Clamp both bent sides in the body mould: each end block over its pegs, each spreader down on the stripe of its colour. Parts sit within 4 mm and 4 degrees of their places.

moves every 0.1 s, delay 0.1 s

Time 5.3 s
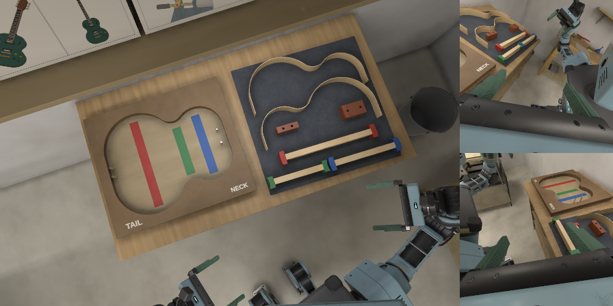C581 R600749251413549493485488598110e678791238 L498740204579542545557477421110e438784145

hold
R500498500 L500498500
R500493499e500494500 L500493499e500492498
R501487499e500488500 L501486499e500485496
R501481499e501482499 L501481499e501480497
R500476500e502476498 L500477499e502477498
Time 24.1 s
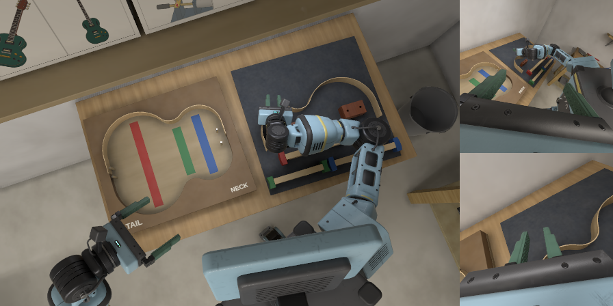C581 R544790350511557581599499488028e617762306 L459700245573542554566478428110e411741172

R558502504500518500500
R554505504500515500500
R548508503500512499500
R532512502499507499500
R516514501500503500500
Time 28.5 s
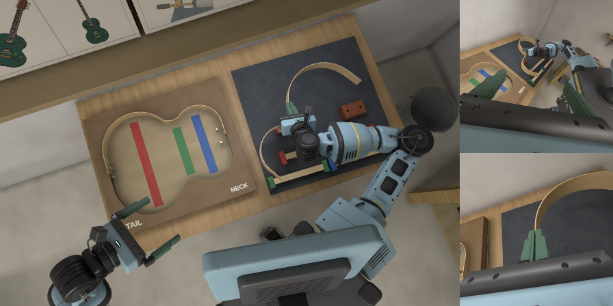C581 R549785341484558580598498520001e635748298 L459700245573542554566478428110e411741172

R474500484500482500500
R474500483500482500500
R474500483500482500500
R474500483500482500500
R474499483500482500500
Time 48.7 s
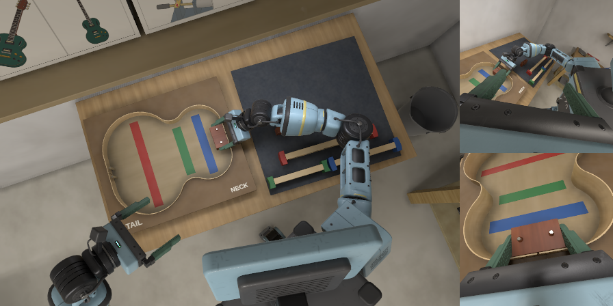C581 R486811316430567476467500594084e599766311 L459700244573542554566478428110e411741172

hold
hold
R500505500e499497501
R500502500500500500513
R500501500
hold
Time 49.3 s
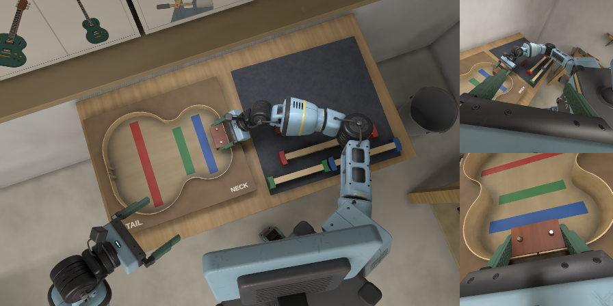C581 R486811316430567476467500594086e599765311 L459701245573542554566478428110e411741172

hold
hold
hold
R500494500
R500485500
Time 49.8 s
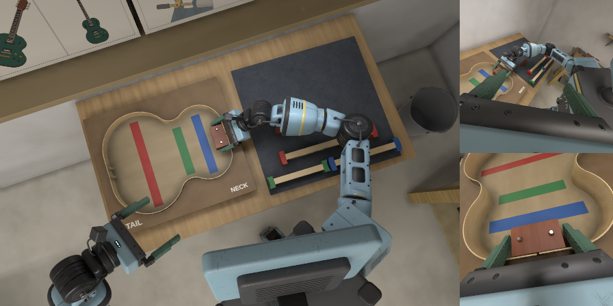C581 R486811316430567475467500594097e599765311 L459700245573542554566478428110e411741172

R500473500
R501466499
R501466500
R500472500
R499479500
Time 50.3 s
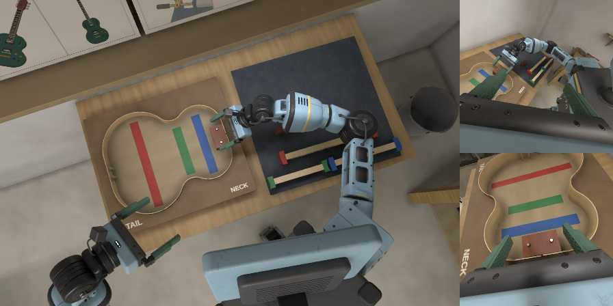C581 R486795316430567476467500594097e600760313 L459700245573542554566478428110e411741172

R500487500
R500494500
hold
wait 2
B500501499
B501504497
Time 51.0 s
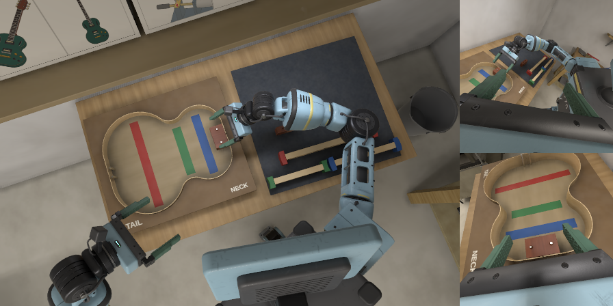C581 R486790316430567476467500594097e600757313 L459700245573542554566478428110e411741172

B502508494
B502512491
B503516487
R500500499 B504520484
B505523481
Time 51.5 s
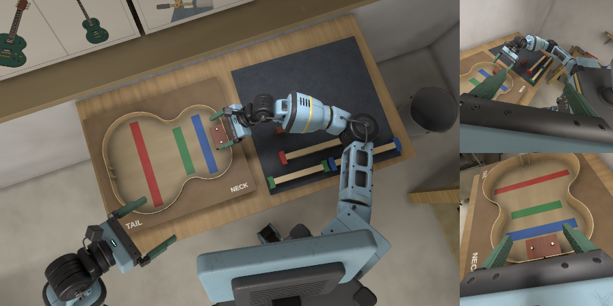C581 R486790315429567478470500595097e599757309 L456700244574542552564478426110e407741173

B506526479
B507529477
B507532475
B508534473
B508535472
